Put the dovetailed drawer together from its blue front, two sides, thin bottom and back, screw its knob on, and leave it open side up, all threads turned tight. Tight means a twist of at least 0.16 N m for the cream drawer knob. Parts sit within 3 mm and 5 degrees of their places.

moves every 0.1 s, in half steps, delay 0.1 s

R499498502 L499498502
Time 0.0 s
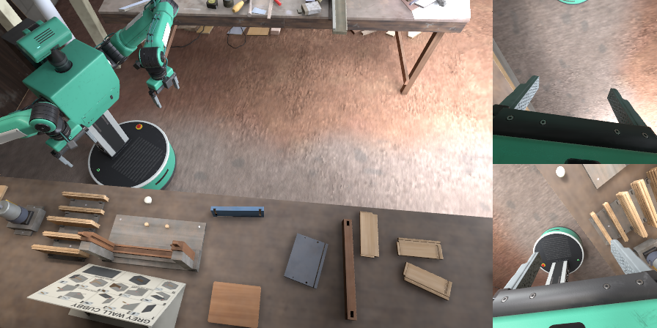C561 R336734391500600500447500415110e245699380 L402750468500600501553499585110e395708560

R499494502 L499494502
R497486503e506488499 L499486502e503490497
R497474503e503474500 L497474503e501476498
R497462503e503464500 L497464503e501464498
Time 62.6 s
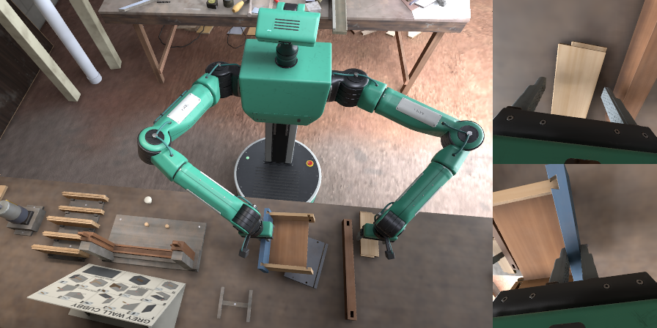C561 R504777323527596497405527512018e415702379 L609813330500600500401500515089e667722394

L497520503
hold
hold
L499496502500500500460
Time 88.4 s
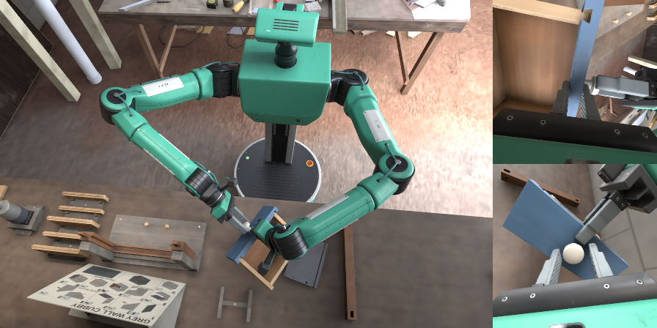C561 R489746325567556451497436423044e384690411 L495748319455583533434444550017e597705353

R503498503425436557500
R503498503423434556500
R503498503423434556500
R502498504422434558500
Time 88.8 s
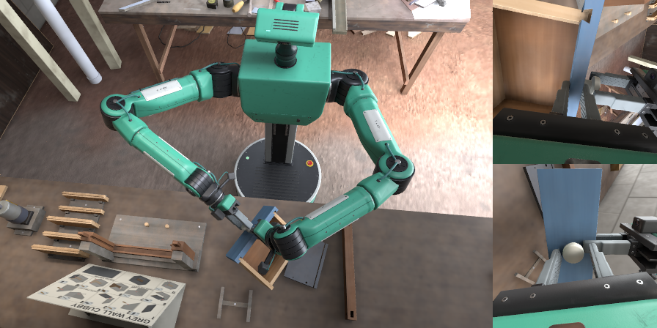C561 R489746325567556451560420491044e381698410 L495748319455583533434444550017e597705353

R503498503425436557500e499516494
R503498503425436557500
R503498503422434558500
R502500504422434558500
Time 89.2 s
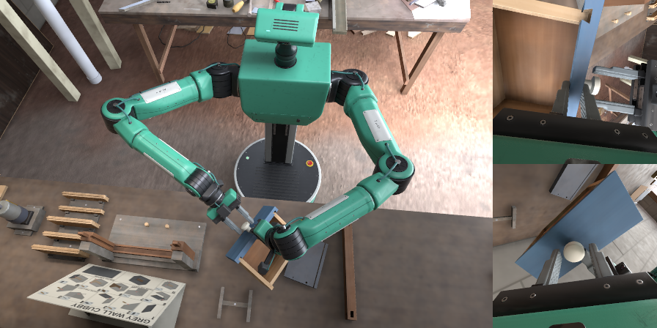C561 R489746325567556451573465559044e380702410 L495748319455583533434444550017e597705353

R502498504423434559500e502510494
R503496503425436557500
R503496503425436557500
R503500503425434557500
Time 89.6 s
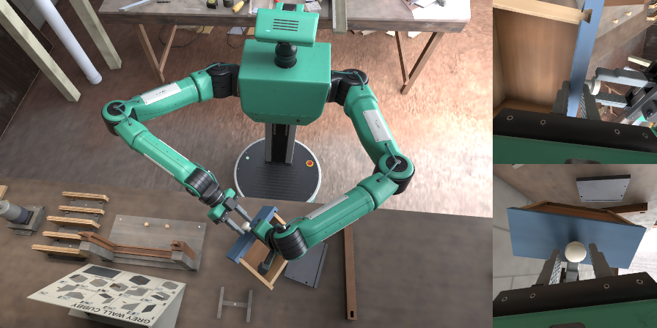C561 R489746325567556451536533587044e380705410 L495748319455583533434444550017e597705353

R503498503422434558500e501512496
R503498503423434556500
R502496504425436557500
R502498504425436557500
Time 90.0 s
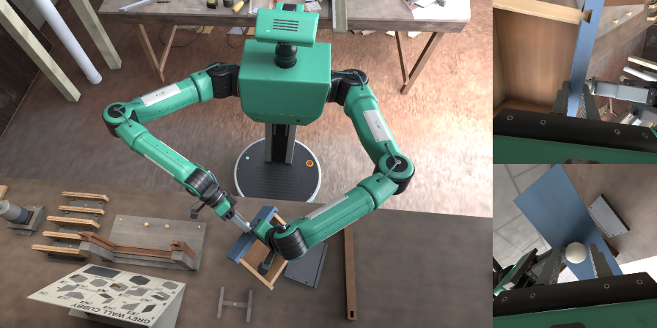C561 R489746325567556451474579555044e379708410 L495748319455583533434444550017e597705353

R503500503423434559500e501506496
R503498503423434559500
R503496503427438554460
R503498503455462533460
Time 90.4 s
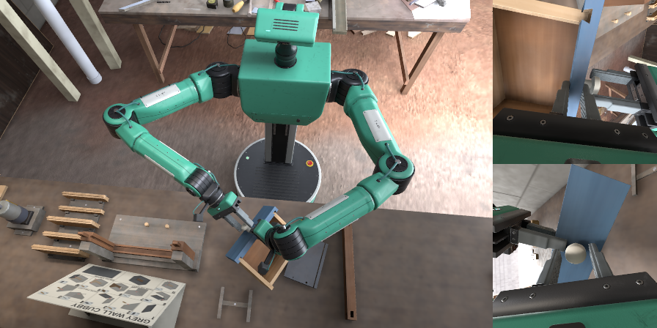C561 R489746325567556451430570486044e379710409 L495748319455583533434444550017e597705353

R502498501483486512460
R503496503497498503490
R503496503505506497490
R503498503533528475490e504496495
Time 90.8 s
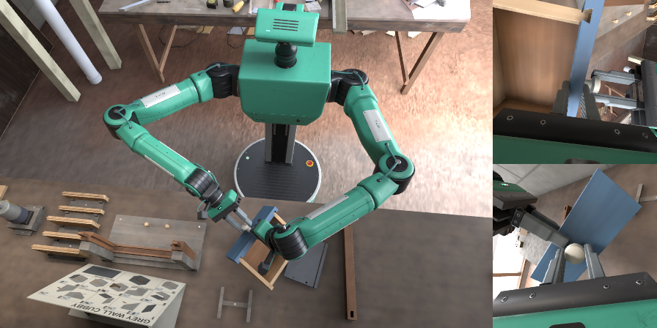C561 R488746325567556451426560469030e379711410 L495748319455583533434444550017e597705353

R504500501562552453500
R504498501575564443500
R506498502577568441500e504492495
R505498504578568440500
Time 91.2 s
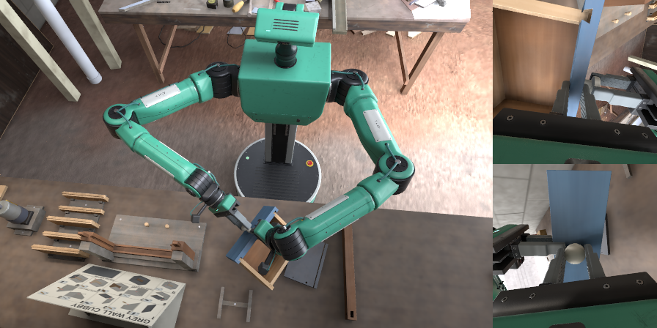C561 R489746324567556451450582527030e379710409 L495748319455583533434444550017e597705353

R505496504578568440500e503492497
R504496501579568441500 L500496503
R504496501578566440500e508488494
R506498502578568440500
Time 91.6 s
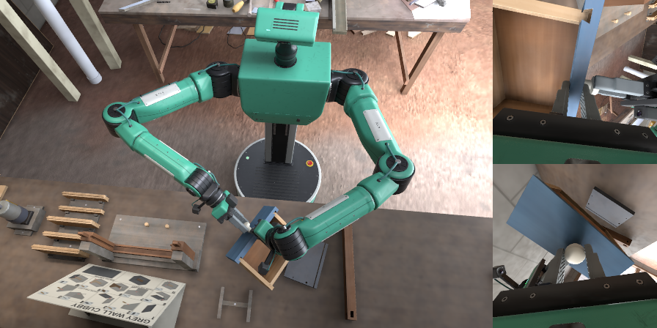C561 R489746324566557451511557581030e379707409 L495748319455583533434444550017e597704353

R506496502578568440500
R505496504578568440500
R503496503578568440500e505488497
R504496501578568440500
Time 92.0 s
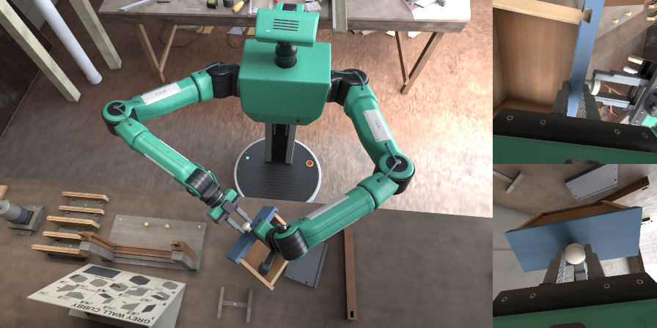C561 R489747325567556451564490576030e380705410 L495748319455583533434444550017e597705353

R504496501578568440500
R504496501578568440500e507484495
R504496501578568440500
R504496501579568441500
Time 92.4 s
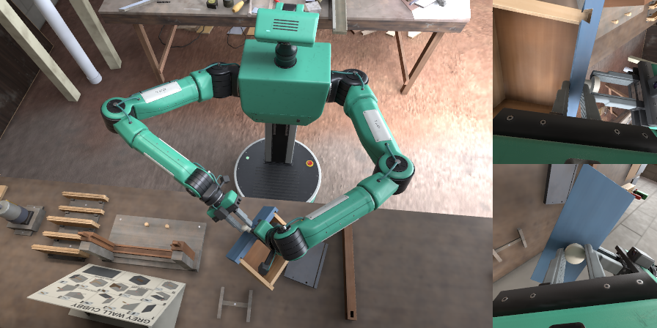C561 R489747325567556451569430515030e380702410 L495748319455583533433444550017e597705353

R503498503579568441500e509480495
R503498500578568440500
R504496501578568440500
R503496503578568440500e513470497
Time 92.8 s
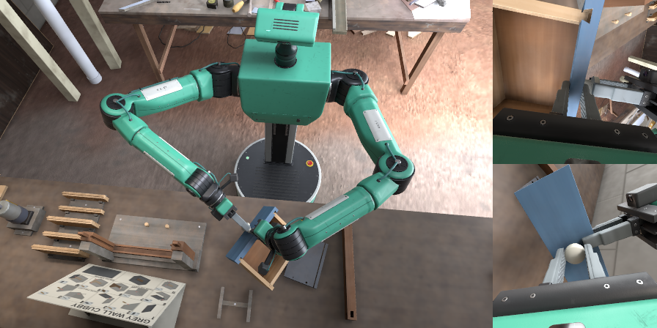C561 R489747325567556451524422442030e382697410 L495748319455583533433444550017e597705353

R503496503579568441500
R504496501579568441500
R504498501571564445500
R504498501545540464500
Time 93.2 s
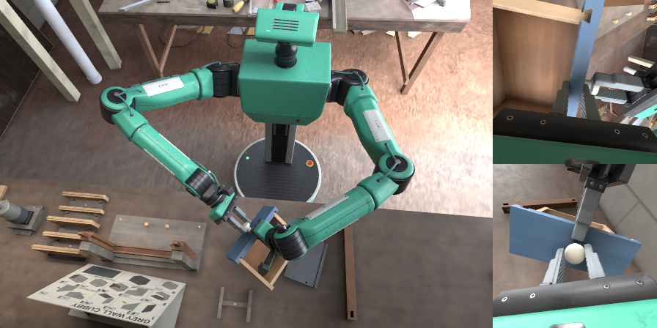C561 R489747325567556451460471413030e384690410 L495748319455583533434444550017e597705353

R503498503516514487500
hold
R502496501500500500500
hold
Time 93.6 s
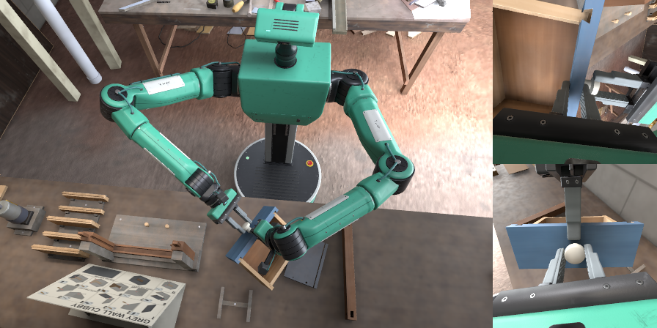C561 R489747325567556451448488415030e386686410 L495748319455583533434444550017e597705353

hold
R504498501499500502514
hold
hold
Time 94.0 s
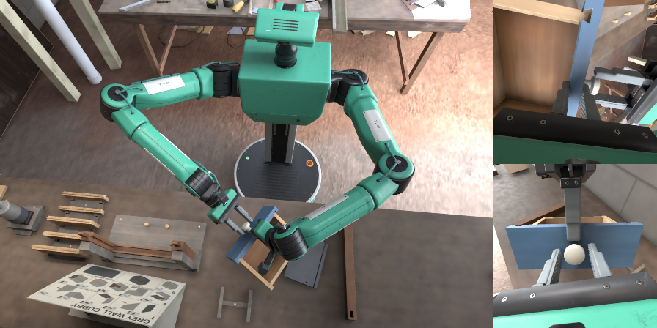C561 R489746324567556451448488415044e386686410 L495748319455583533434444550017e597705353

R502498504
R502498504495496503500
R502498504469474522500
R502498504442450543500
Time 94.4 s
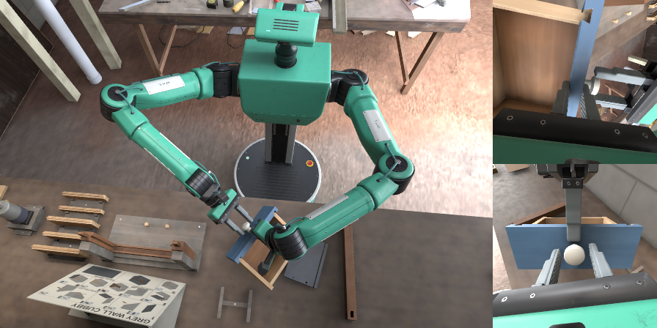C561 R489746324567556451452483414044e386686410 L495748319455583533434444550017e597705353

R499498504430440554500
R502498504426438556500e491534495
R503498503427438554500
R503498503426438556500
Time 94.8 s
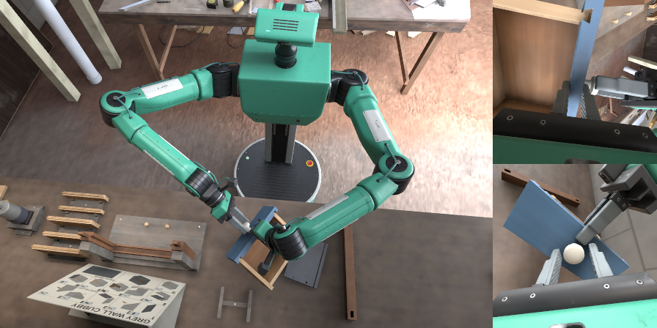C561 R489746325567556451506431428044e383694410 L495748319455583533434444550017e597705353

R502500504426438556500
R503498505427438554500
R503498503426436556500e497522495
R503498503426436556500
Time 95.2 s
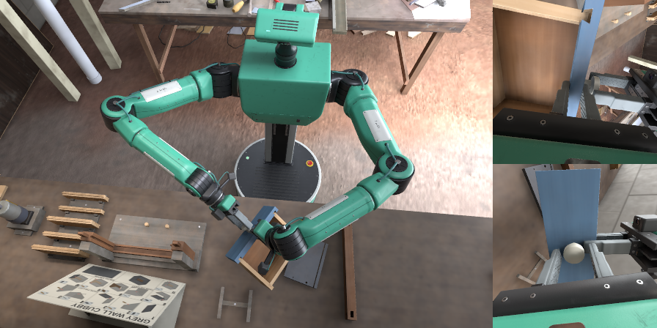C561 R489746325567556451558419487044e381700410 L495748319455583533434444550017e597705353

R503498503426436556500
R503498503427438554500
R500498503426438556500e502512494
R502498504426438556500
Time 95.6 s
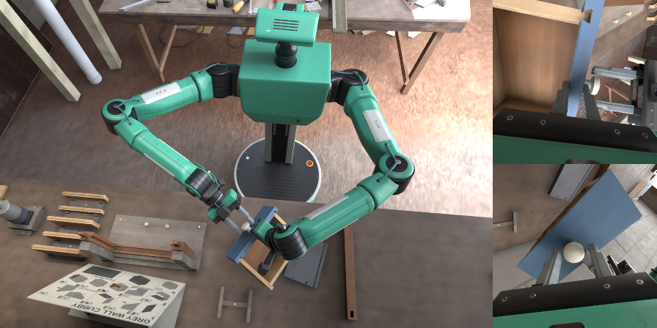C561 R489746325567556451573460555044e380704410 L495748319455583533434444550017e597705353

R503498503426436556500
R503498503426436556500
R503498503427438554500
R503498503426436556500e501508496
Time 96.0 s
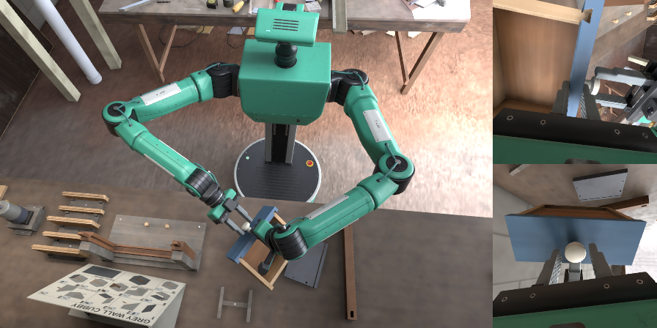C561 R489746324567556451542526587044e380706410 L495748319455583533434444550017e597705353

R503498503426438556500
R503496503426436556500
R502498504426436556500
R502498504426436556500e500510497
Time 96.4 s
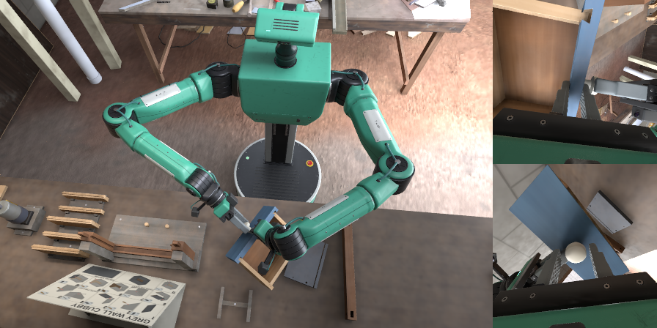C561 R489746324567556451483576563044e379708409 L495748319455583533434444550017e597705353

R503498503426438556500
R503498503426438556500
R503498503426436556500
R503498503433442551460e504502495
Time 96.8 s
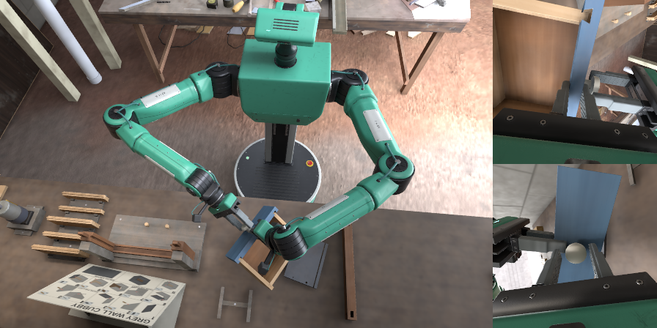C561 R489746325567556451435576499044e379710409 L495748319455583533434444550017e597705353

R502498501457464534460
R503496503484486513467
hold
R503498503504504495500
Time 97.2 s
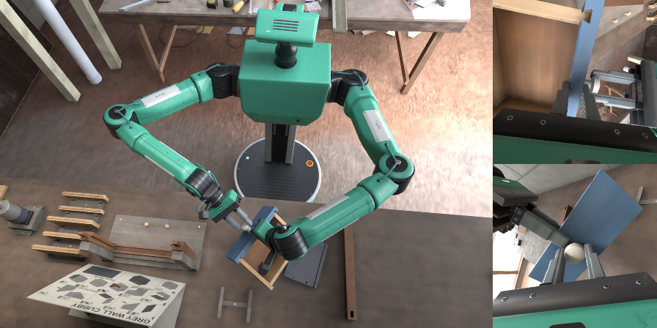C561 R489746324567556451426558465030e379710409 L495748319455583533434444550017e597705353

R503498503530528476500
R503498503562554453500
R504498501577566441500
R504498501577566441500e505492494
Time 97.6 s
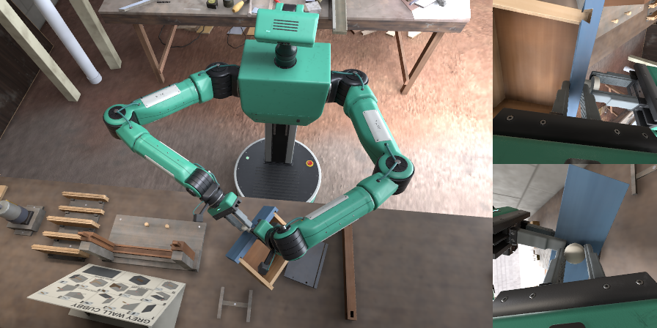C561 R489747324567556451438578505030e379710409 L495748319455583533434444550017e597705353

R504498501579568441500
R505496504579568441500
R505498504581568439500e503494497
R503498503578568440500
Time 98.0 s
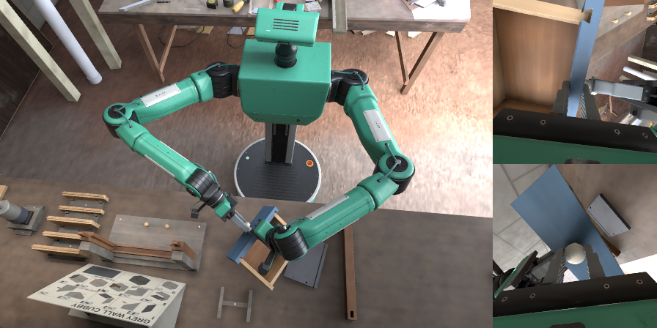C561 R489747324566557451492570571030e379709409 L495748319455583534434444550017e597705353

R504496501578568440500
R504496501578566440500e503494497
R504496501578568440500
R503496503579568441500
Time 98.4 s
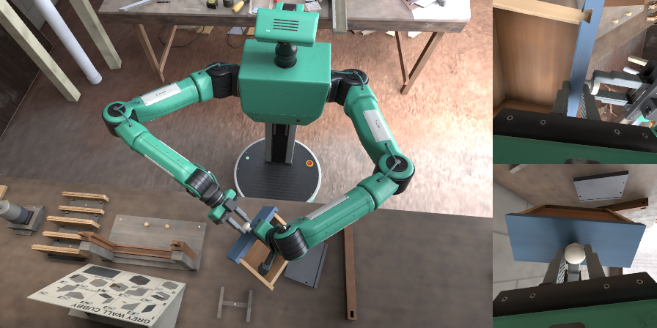C561 R489747324567556451552511585030e380707409 L495748319455583533433444549017e597705353

R505496504579568441500e508488494
R504498501578568440500
R504498501578568440500
R503498503578568440500e505486497
